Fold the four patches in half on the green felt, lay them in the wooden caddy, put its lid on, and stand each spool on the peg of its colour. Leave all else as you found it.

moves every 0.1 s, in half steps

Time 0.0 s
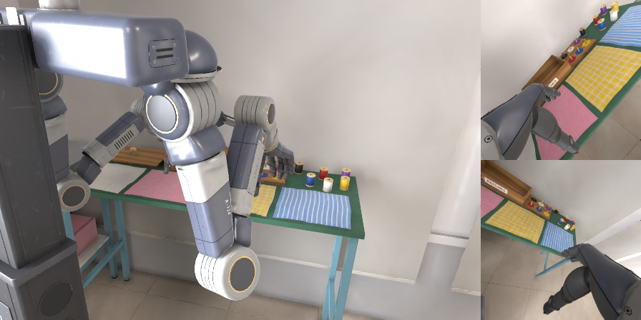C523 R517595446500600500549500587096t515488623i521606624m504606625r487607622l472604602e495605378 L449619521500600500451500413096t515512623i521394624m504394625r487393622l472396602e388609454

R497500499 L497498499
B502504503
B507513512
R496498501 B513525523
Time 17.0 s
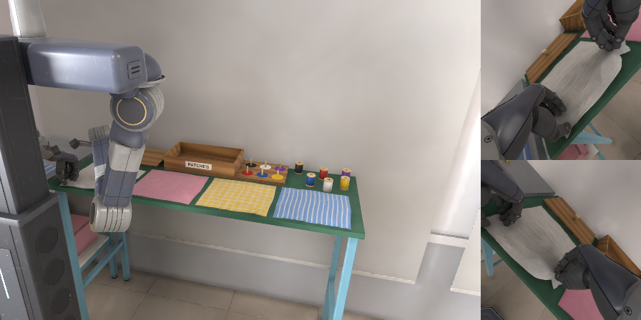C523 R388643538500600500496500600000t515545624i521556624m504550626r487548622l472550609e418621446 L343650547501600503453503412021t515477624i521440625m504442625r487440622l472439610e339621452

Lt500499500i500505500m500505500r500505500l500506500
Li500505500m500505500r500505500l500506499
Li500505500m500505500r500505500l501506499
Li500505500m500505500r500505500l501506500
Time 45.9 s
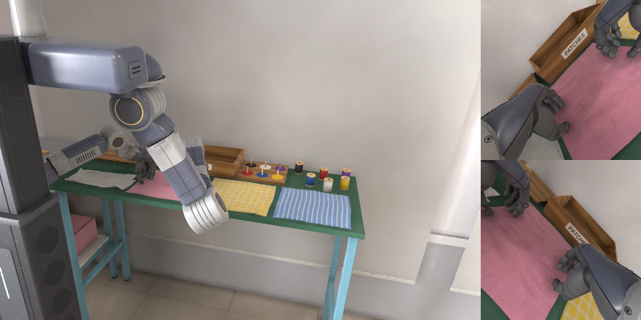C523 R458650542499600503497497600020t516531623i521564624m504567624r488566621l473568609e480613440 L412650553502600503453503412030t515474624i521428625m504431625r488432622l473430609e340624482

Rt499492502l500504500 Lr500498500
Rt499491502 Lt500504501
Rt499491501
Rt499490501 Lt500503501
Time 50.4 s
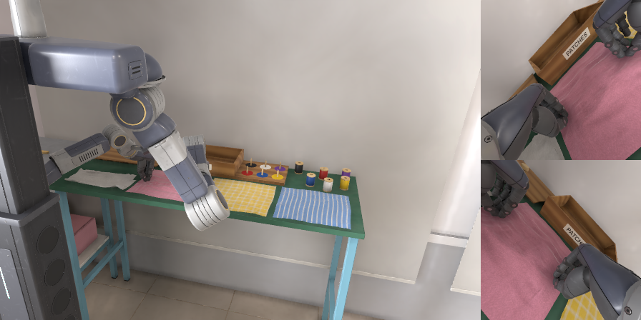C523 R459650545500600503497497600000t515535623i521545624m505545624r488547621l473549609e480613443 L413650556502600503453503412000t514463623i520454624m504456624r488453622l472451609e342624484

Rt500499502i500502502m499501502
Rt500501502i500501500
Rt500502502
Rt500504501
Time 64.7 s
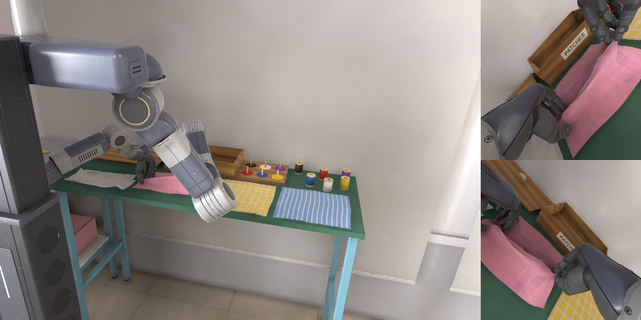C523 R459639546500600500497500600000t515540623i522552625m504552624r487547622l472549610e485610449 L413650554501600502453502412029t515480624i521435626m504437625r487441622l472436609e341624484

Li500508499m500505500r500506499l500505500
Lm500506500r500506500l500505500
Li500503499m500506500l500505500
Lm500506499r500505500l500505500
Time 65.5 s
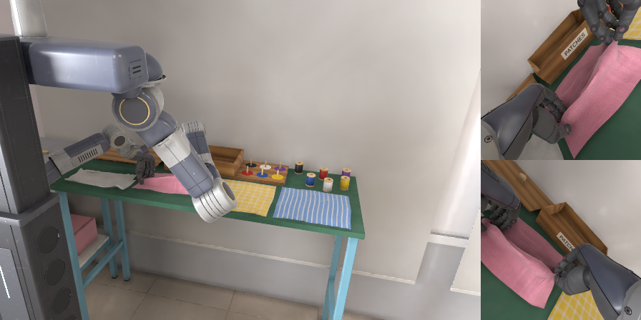C523 R459639546500600500497500600000t515540623i522552625m504552624r487547622l472549610e485610449 L413650554501600502453502412019t515480624i521441626m504450626r487453622l472449609e341624484

Lt501485498i500507498m500502498r500499500
L498504496t502479496i499510497m500504498r500500499l500501500
Lt502481495i499510497m501505498r500501500
Lt501488497m501505499
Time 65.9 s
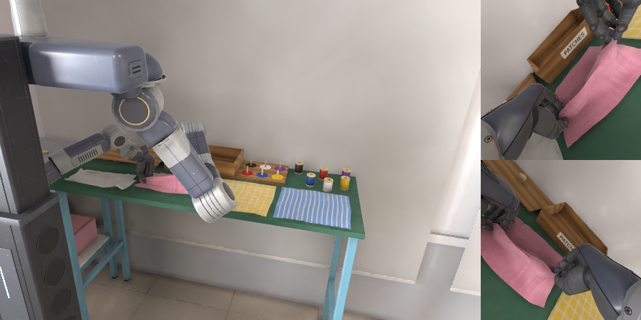C523 R459639546500600500497500600000t515540623i522552625m504552624r487547622l472549610e485610449 L413650554501600501453501412000t516466623i520449624m504452624r487452621l472450609e341624484

Lt501489497i500507498r500501500
Lt501488497i500507498m500506499
Lt501487496i500508498m500505498
Lt501486496
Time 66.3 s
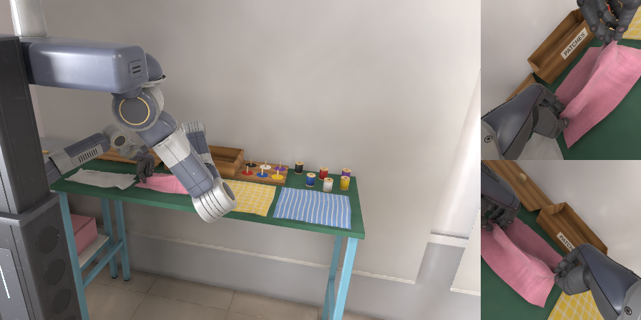C523 R459639546500600500497500600000t515540623i522552625m504552624r487547622l472549610e485610449 L413650554501600501453502412000t516467623i521450625m504454625r487453621l472451609e341624484

Lt501485495i499508497
L498504498500500500500i499508497
hold
hold
Lt501484495
hold
L498504496
hold
hold
L498504498500500500500
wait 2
L498494498
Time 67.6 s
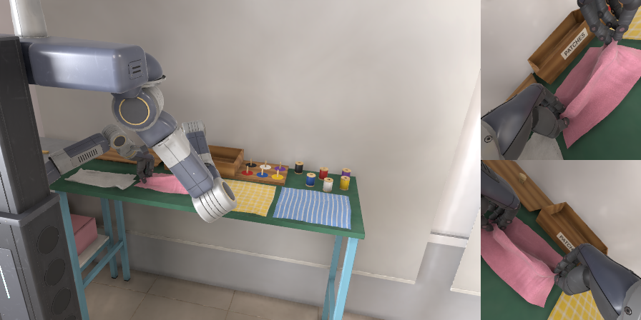C523 R459639546500600500497500600000t515540623i522552625m504552624r487547622l472549610e485610449 L413650554501600502453502412000t516467624i521451625m504453625r487453621l472451609e341624483

L498482498
R500496500 L498474502i499508497
R500492500 L498470502
R498492500 L498468504
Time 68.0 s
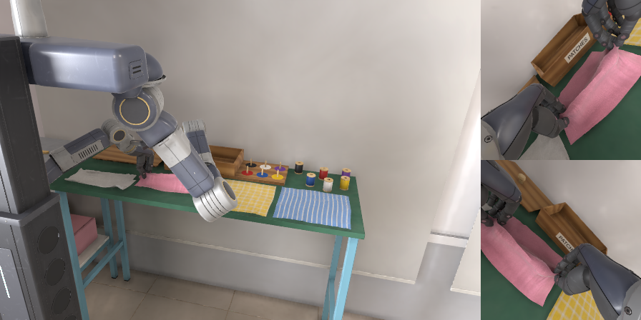C523 R459638546500600500497500600000t515540623i522552625m504552624r487547622l472549610e485610449 L413644554501600502453502412000t516466624i521451625m504453625r487453621l472451609e342623485

R498492500 L500470504498500500500
R498492500 L501468506
R500490500 L499468508
R500482502 L499466508
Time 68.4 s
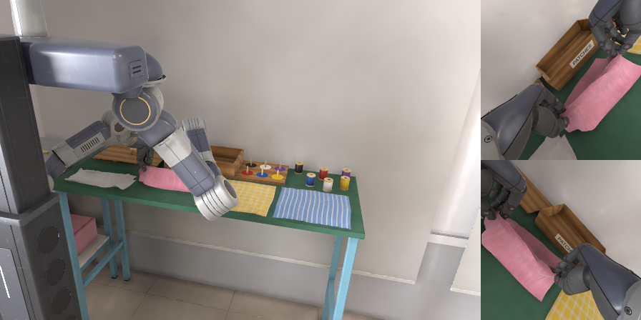C523 R459637546500600500497500600000t515540623i522552625m504552624r487547622l472549610e486609450 L413638556501600501453501412000t516466624i521451625m504453625r487453621l472451609e344622489

R500476504 L499464508498500502500
R499470508 L501462512
R501464510 L501462514
R501462510 L501464514
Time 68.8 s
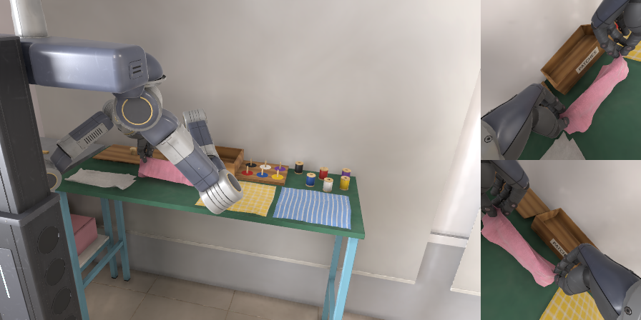C523 R460631548500600500497500600000t515540623i522552625m504552624r487547622l472549610e488607454 L413631559500600500453500412000t516466624i521451625m504453625r487453621l472451609e348620495

R501464510 L501462514
R501464514 L501462514
R501462516 L501462514
R501462516 L503464516
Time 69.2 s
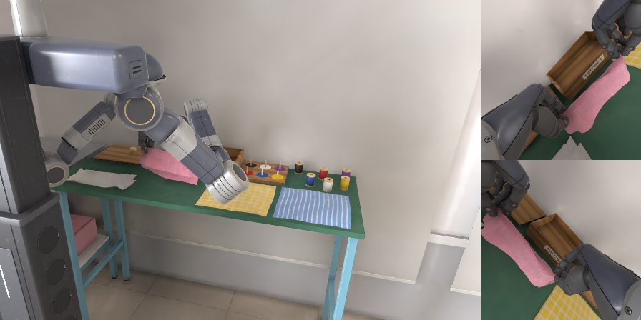C523 R460622552500600500497500600000t515540623i522552625m504552624r487547622l472549610e492603461 L414622563500600500453500412000t516466624i521451625m504453625r487453621l472451609e351618502

R501464516 L503466516
R501478510e514480521 L501478510
R500492502 L498492502
R498498498
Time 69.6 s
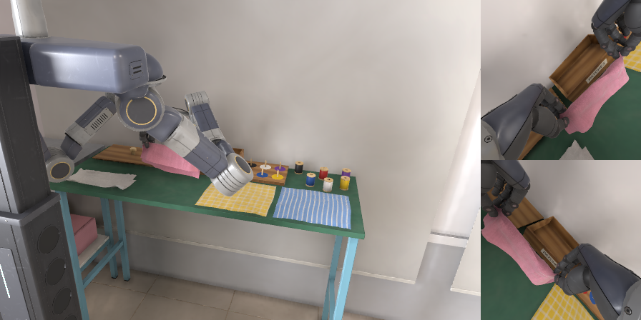C523 R461618554500600500497500600000t515540623i522552625m504552624r487547622l472549610e495599465 L415618565500600500453500412000t516466624i521451625m504453625r487453621l472451609e354616506

hold
hold
hold
hold
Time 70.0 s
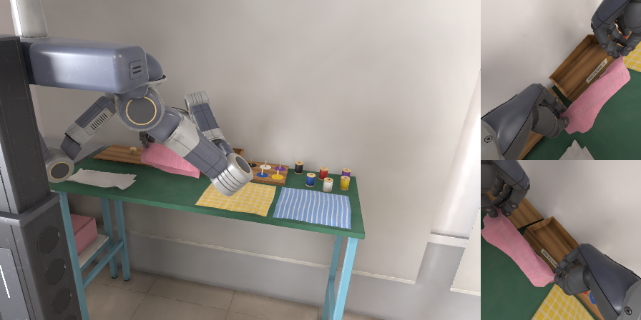C523 R461618554500600500497500600000t515540623i522552625m504552624r487547622l472549610e495599465 L415618565500600500453500412000t516466624i521451625m504453625r487453621l472451609e353616506

hold
hold
hold
hold
hold
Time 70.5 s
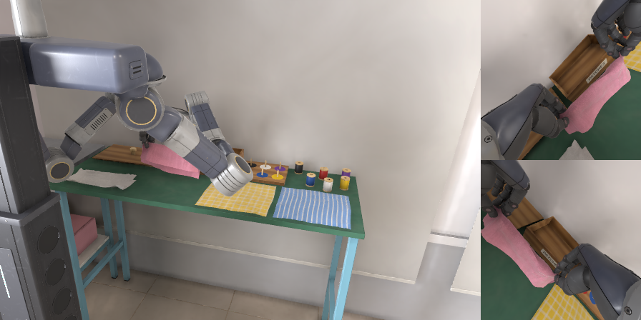C523 R461618554500600500497500600000t515540623i522552625m504552624r487547622l472549610e495599465 L415618565500600500453500412000t516466624i521451625m504453625r487453621l472451609e353616505

hold
hold
R497508494 L495508494
R497518488 L495518488
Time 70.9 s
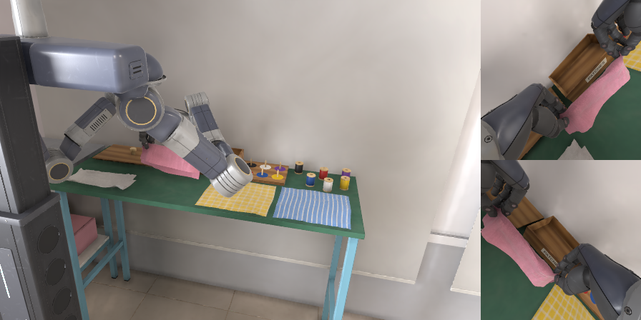C523 R461619553500600500497500600000t515540623i522552625m504552624r487547622l472549610e494600464 L414619564500600500453500412000t516466624i521451625m504453625r487453621l472451609e353616505

R497524484 L495524484
R494528482 L494526482
R494530480 L492530481
R494532476 L492532479
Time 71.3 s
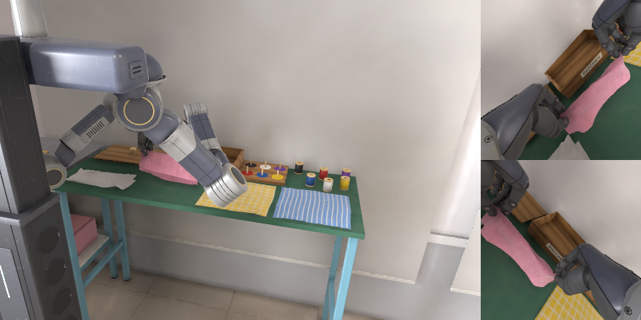C523 R460626550500600500497500600000t515540623i522552625m504552624r487547622l472549610e491604458 L413626560500600500453500412000t516466624i521451625m504453625r487453621l472451609e350619500

R493534472 L492534475
R493534471 L491536471
R491534467e480516460 L491536467
R489534465e478514458 L491534465
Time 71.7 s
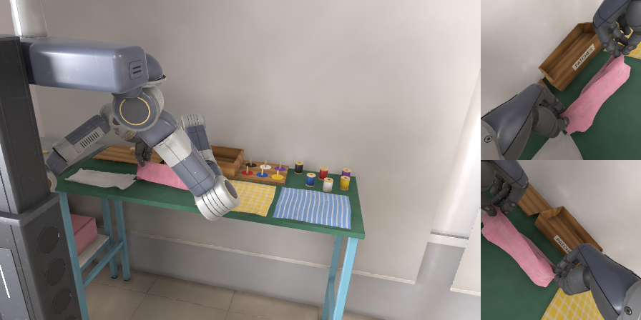C523 R459634543500600500497500600000t515540623i522552625m504552624r487547622l472549610e486609449 L412634554500600500453500412000t516466624i521451625m504453625r487453621l472451609e346622492

R490534463 L490534463
R490534463 L490534463
R490532463 L490530463
R491528465 L490528463
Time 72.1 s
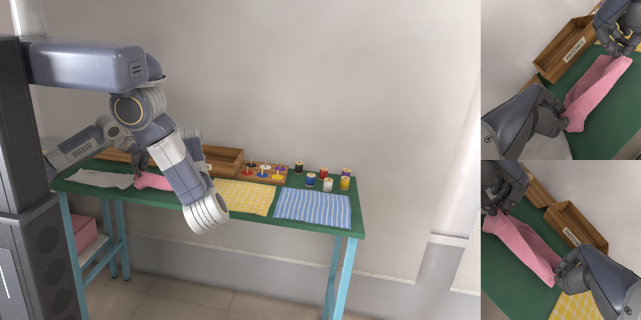C523 R457641535500600500497500600000t515540623i522552625m504552624r487547622l472549610e480612438 L410641546500600500453500412000t516466624i521451625m504453625r487453621l472451609e341624483

R491524465 L491526465
R489520465e513482465 L491522467
R491516467e531470471 L491518467
R493514469e536468477 L493514469
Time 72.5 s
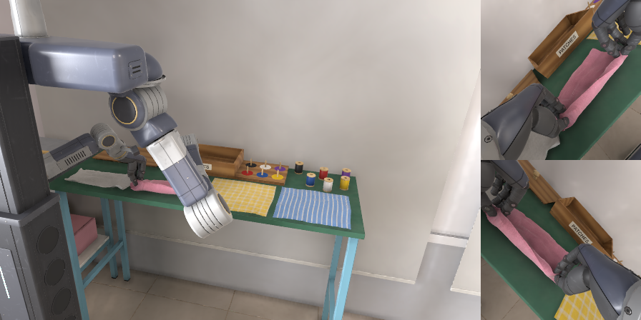C523 R455646528500600500497500600000t515540623i522552625m504552624r487547622l472549610e482608430 L408646539500600500453500412000t516466624i521451625m504453625r487453621l472451609e337624475

R493510471e528472479 L493510472
R494508476e519478484 L494506476
R497504486 L495504484
R497500494 L497500494
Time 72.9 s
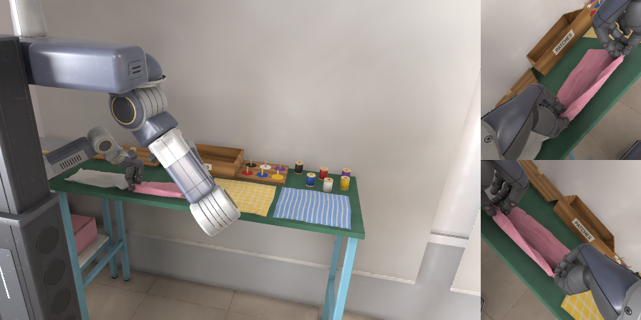C523 R454647524500600500497500600000t515540623i522552625m504552624r487547622l472549610e487604426 L408647535500600500453500412000t516466624i521451625m504453625r487453621l472451609e334624471

hold
hold
R498498496t502513496i499491497e508494503 L498500496
Rt501505498i499499499m500504500r499508501l499505501e514488505 L497500492t500492497i499500499m500497499r499493501l498494501
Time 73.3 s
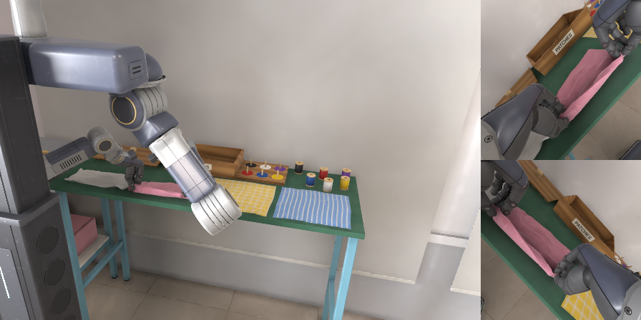C523 R454647524500600500497500600000t515540623i522553626m504552624r487547622l472549610e487603426 L408647534500600500453500412000t516466624i521451625m504453625r487453621l472450609e334624471

R497500494t500489501i500514501m499516501r499521502l497519501e516486504 L497500490t499506500i500485501m500483501r499480502l498484502
R497500494t500478501i499521500m500519500r500530501l500528500e516486504 L497498492t499516501i500474501m500474501r500473501l501473500
R497498494t500477502i500517500r500521500l501522499e516486502 L495498492t499519501i500477500m500479500r500482500
R497498492i500513499m500512500r501510498e514484503 L495498490t500512501i500485499m500487499r501492498
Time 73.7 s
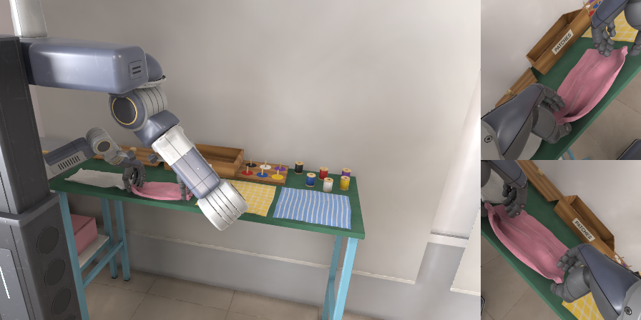C523 R454647523500600500497500600037t515520624i521572626m504571625r487576623l471576610e491600427 L407647533500600500453500412038t515481624i521427626m504428626r487428623l472424610e333624470

R495498492l501505499e514484503 L497500488m500494499r501494499l501495499
R497498492i500504500r501501499l501502499e514484503 L497498488i500498500
R497498490i500501500r500501500e514484501 L495498488
R497498488e514484501 L495498488r500499500
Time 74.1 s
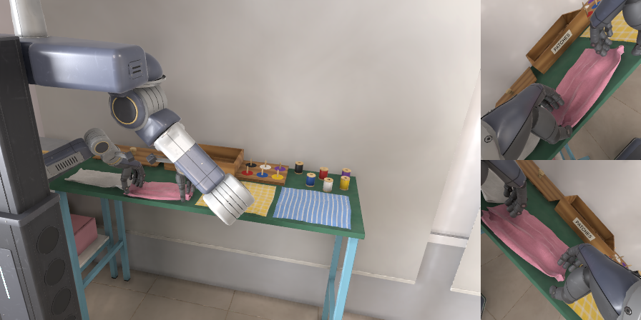C523 R454647521500600500497500600046t515516625i521577625m504577625r488577622l472579609e494596427 L407647530500600500453500412045t515483624i521423625m504424625r488423622l473421609e332624468

R495496488e514484501 L497496486
R495494488e514482503 L497494486
R495492490e514482503 L495492488
R497488490e514482503 L495490488
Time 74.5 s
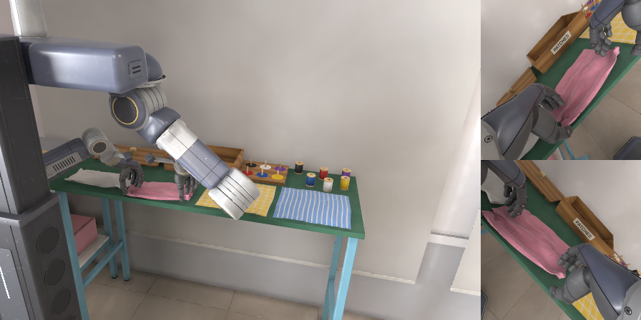C523 R453646519500600500497500600046t515516625i521577625m504577625r487577622l472579609e497593427 L406646528500600500453500412045t515483625i521423625m504424625r488423622l473421609e331624467

R497484490e516480504 L497486488
R497480492e517480508 L497480492
R498474498 L498472498
R498468502 L498468502
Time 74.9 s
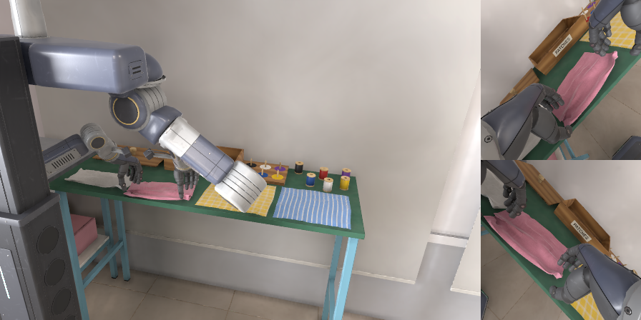C523 R453641518500600500497500600046t515516625i521577625m504577625r487577622l472579609e501589428 L406641527500600500453500412045t515483625i521423625m504424625r488423622l473421609e332624468

R500460504 L501460508
R501458506 L501458512
R498472504 L501472508
L498490502
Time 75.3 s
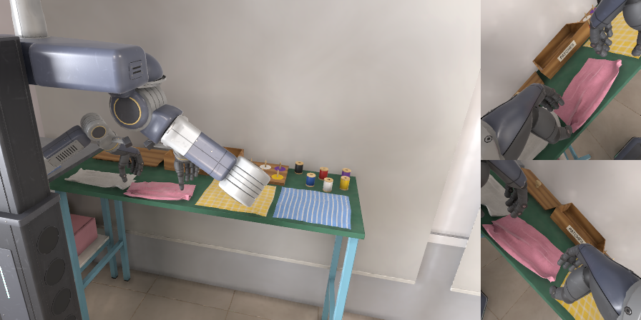C523 R453634520500600500497500600046t515516625i521577625m504577625r487577622l472579609e503587431 L406634529500600500453500412045t515483625i521423625m504424625r488423622l473421609e336624474

hold
hold
B500497500
B500490500
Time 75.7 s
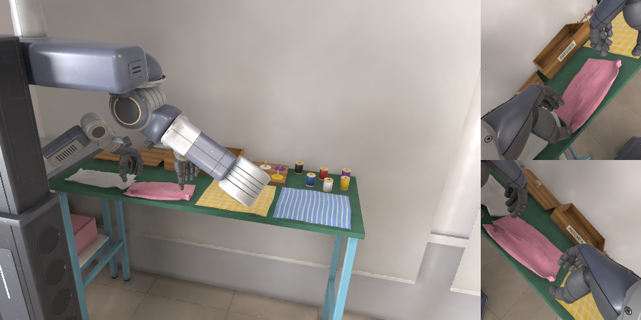C523 R453634519500600500497500600046t515516625i521577625m504577625r487577622l472579609e503587431 L407634529500600500453500412045t515483625i521423625m504424625r488423622l473421609e336624474

B499479501
B499468501
B498459501
R508500497 B498451501
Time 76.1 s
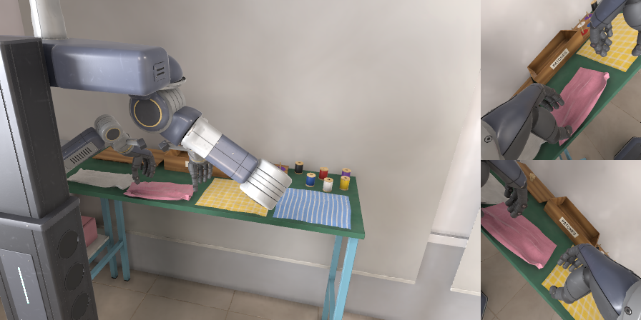C523 R465634517500600500496500600046t515516625i521577625m504577625r487577622l472579609e515587428 L418634526500600500453500412045t515483625i521423625m504424625r488423622l473421609e348624471

B498445502
B498442502
B498441502
B498440502
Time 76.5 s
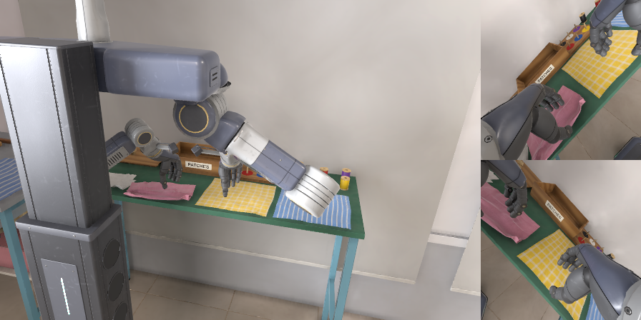C523 R493634510500600500496500600046t515516625i521577625m504577625r487577622l472579609e540587422 L446634519500600500454500411045t515483625i521423625m504424625r488423622l473421609e373624464

B498442502
B498447501
B498453501
B498461501
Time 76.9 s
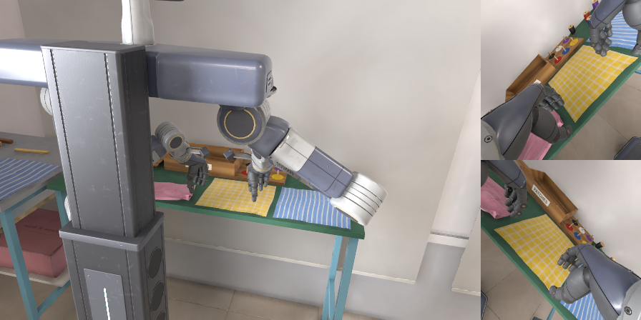C523 R515634504499600500495500600046t515516625i521577625m504577625r487577622l472579609e563587417 L468634513500600500454500411045t515483625i521423625m504424625r488423622l473421609e395624457

B499470501
B500481501
B500491500
hold
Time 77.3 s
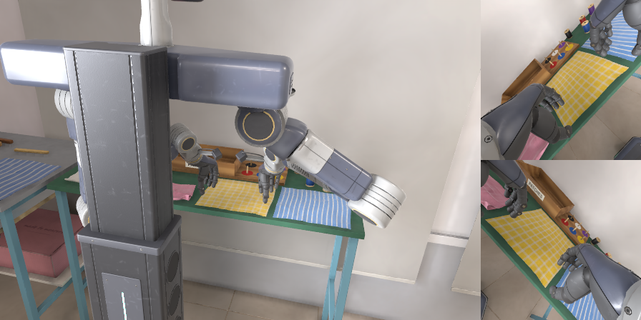C523 R522634503500600500495500600046t515516625i521577625m504577625r487577622l472579609e572587415 L475634511500600500454500411045t515483625i521423625m504424625r488423622l473421609e404624455

hold
hold
hold
hold
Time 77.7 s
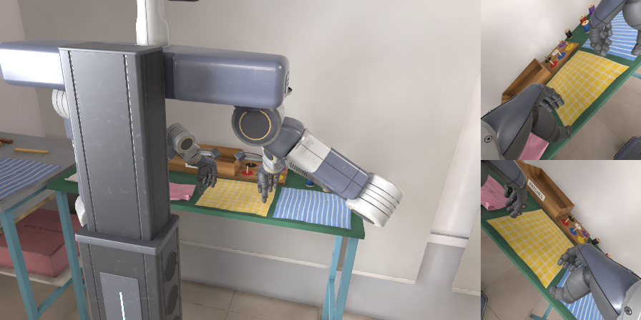C523 R521634503500600500495500600046t515516625i521577625m504577625r487577622l472579609e572587415 L474634511500600500454500411045t515483625i521423625m504424625r488423622l473421609e404624455

hold
hold
hold
R493512507t500502500r500498500l500498500 L497512510t500498500i500501500r500503500l500502500
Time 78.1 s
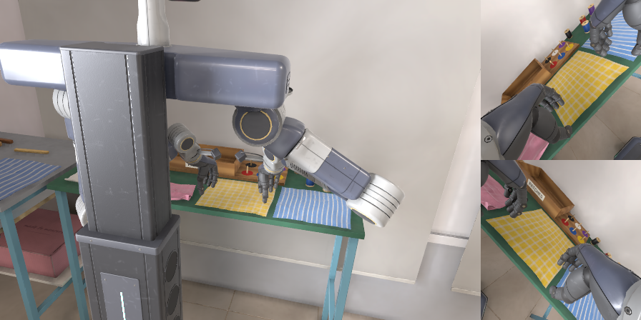C523 R521634503500600500495500600046t515516625i521577625m504577625r487577622l472579609e572587415 L474634512500600500454500411045t515483625i521423625m504424625r488423622l473421609e404624455

R491524515t500507499i500497500m500499500 L496524520t500492499i500503500m500501500
R489528519t500503500m500497500r500498500 L494528525502502498500t500496500i500501500r500502500
R489526517502502500500t500505499m500499500 L496526520t500491499i500504500m500503500
R491524513t500499500m500498500 L495524516t500503500i500501500m500501500
